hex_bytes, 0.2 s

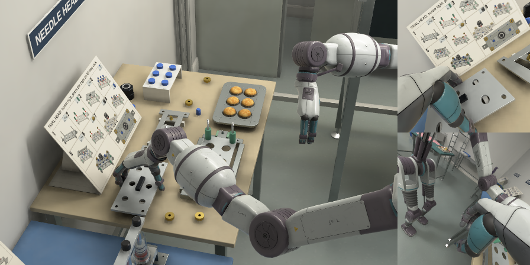R 316 1169 1395, -2 100 1, -18 1 -98, 36, tips 21 30 153, 34 86 154, 9 86 154. L -222 1322 1336, 0 100 -1, 97 0 -25, 112, tips 21 9 153, 30 -124 155, 6 -122 155. Base. Camera 1349, -2 64 77, 100 3 0

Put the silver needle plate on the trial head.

800800800800800800B2B8008008008008008008008008008087FD78C8008008002F9800800800800800800800800800800800800
